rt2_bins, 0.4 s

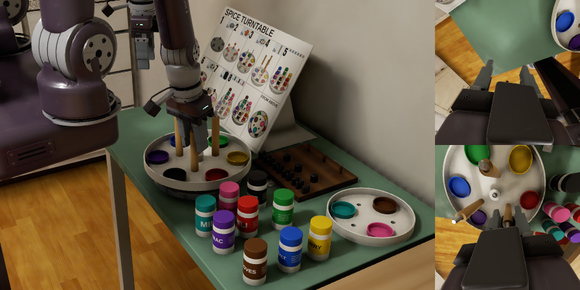R 341 -115 116, 17 4 -99, 20 -98 0, 33. L 410 197 200, 1 0 -100, -67 -74 0, 60. Base. Camera -275 -1000 704, 53 69 -48, 79 -61 0

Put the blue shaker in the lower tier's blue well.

0 127 128 150 128 128 128 166 128 128 128 128 128 128 93 128 128 128
